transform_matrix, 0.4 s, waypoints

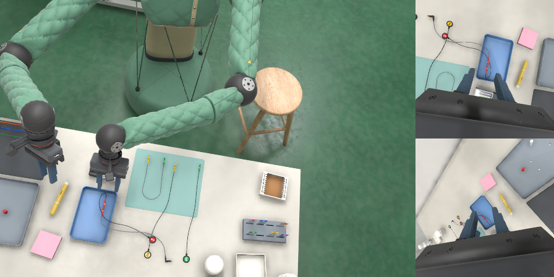R 926 -452 267, 48 -1 -87, -60 -73 -32, 33. L 929 -288 154, 42 -9 -90, -22 -98 0, 44. Camera 1340 -192 1465, -40 17 -90, 8 99 15
right matrix: 0.639 -0.597 0.485 0.926 -0.680 -0.733 -0.007 -0.452 0.360 -0.325 -0.875 0.267; gripper: 0.033
left matrix: 0.882 -0.219 0.416 0.929 -0.199 -0.976 -0.092 -0.288 0.426 -0.002 -0.905 0.154; gripper: 0.044

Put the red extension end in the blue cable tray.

right matrix: 0.639 -0.597 0.484 0.926 -0.680 -0.733 -0.007 -0.452 0.360 -0.325 -0.875 0.267
left matrix: 0.884 -0.219 0.413 0.926 -0.200 -0.976 -0.091 -0.285 0.422 -0.002 -0.906 0.161
